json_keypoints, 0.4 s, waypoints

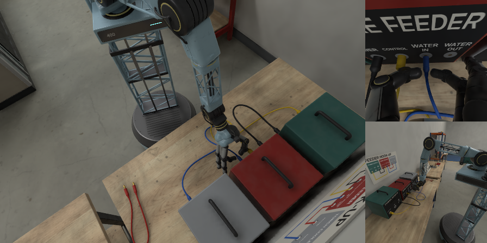R 733 371 937, 64 28 -72, 33 -94 -7, 18, tips 0 -21 158, 30 99 175, 0 19 161, -30 100 175. Base. Camera 1019 142 1952, -47 1 -88, 22 97 -11
{"arm": {"points": [656.1, 337.7, 1022.9, 726.5, 388.5, 937.9, 739.0, 353.1, 935.4], "thumb": [0.0, -21.4, 157.6], "index": [30.3, 98.7, 174.7], "middle": [0.0, 19.5, 161.0], "ring": [-30.3, 99.7, 174.6]}, "base": [0.0, 0.0, 0.000]}

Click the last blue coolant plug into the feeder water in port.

{"arm": {"points": [649.0, 333.8, 1022.8, 718.8, 385.0, 937.7, 731.3, 351.4, 935.4], "thumb": [0.0, -20.5, 157.6], "index": [30.3, 123.8, 158.2], "middle": [0.0, 18.5, 160.0], "ring": [-30.3, 123.3, 157.6]}}
